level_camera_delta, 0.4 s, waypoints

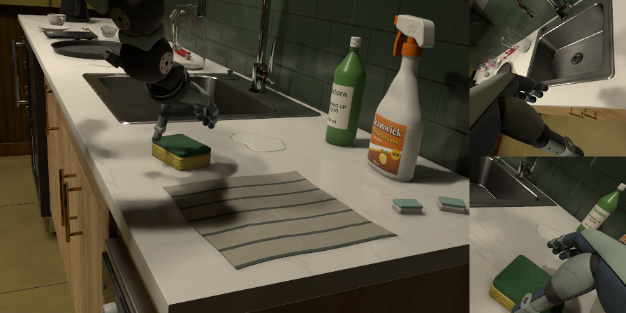R -73 241 818, -13 91 40, 71 -20 68, 81, tips 13 -10 103, 18 89 104, 3 89 105, -11 89 102. L -353 34 926, 0 100 0, -35 0 -94, 81, tips 13 10 103, 18 -89 104, 3 -89 105, -11 -90 102. Camera 1212, 3 33 94, 100 -8 0

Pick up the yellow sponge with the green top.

R501535499500500500494t500509501i500494501m500495500r500494500 L501500500500500500500
